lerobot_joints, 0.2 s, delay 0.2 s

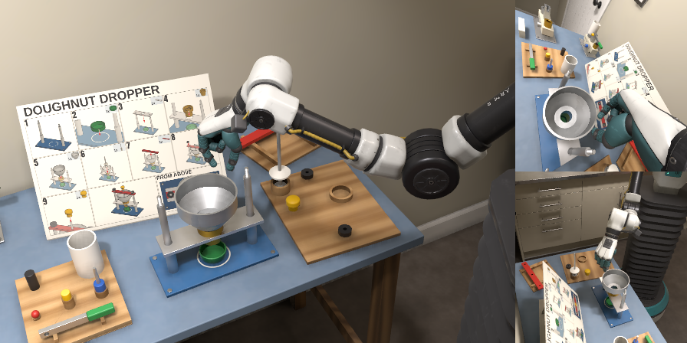R joints 35 3 83 -7 -82 14, 607 -282 221, 1 0 -100, 96 -29 1, 10, tips 15 29 124, 15 64 126, 6 44 75, -10 40 66, -21 39 59. Torso joints 452. Base. Camera 407 693 1000, 10 -77 -63, -99 -9 -5
{"j1.pos": 34.9, "j2.pos": 3.2, "j3.pos": 83.4, "j4.pos": -6.8, "j5.pos": -82.0, "j6.pos": 14.3, "grip.pos": 11, "thumb_x.pos": 15.0, "thumb_y.pos": 28.7, "thumb_z.pos": 124.2, "index_x.pos": 15.2, "index_y.pos": 64.3, "index_z.pos": 125.6, "middle_x.pos": 6.0, "middle_y.pos": 43.6, "middle_z.pos": 74.6, "ring_x.pos": -9.9, "ring_y.pos": 39.8, "ring_z.pos": 66.2, "little_x.pos": -21.2, "little_y.pos": 38.9, "little_z.pos": 59.3, "t1.pos": 452.3, "forward.pos": 0.0, "left.pos": 0.0, "turn_left.pos": 0.0}

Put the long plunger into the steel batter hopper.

{"j1.pos": 25.9, "j2.pos": 20.0, "j3.pos": 95.4, "j4.pos": 9.8, "j5.pos": -85.1, "j6.pos": 19.1, "grip.pos": 12, "thumb_x.pos": 14.4, "thumb_y.pos": 28.3, "thumb_z.pos": 124.6, "index_x.pos": 14.9, "index_y.pos": 65.2, "index_z.pos": 125.7, "middle_x.pos": 5.9, "middle_y.pos": 43.4, "middle_z.pos": 74.9, "ring_x.pos": -10.0, "ring_y.pos": 39.9, "ring_z.pos": 66.6, "little_x.pos": -21.0, "little_y.pos": 39.0, "little_z.pos": 59.2, "t1.pos": 452.3, "forward.pos": -0.2, "left.pos": 0.0, "turn_left.pos": 0.0}
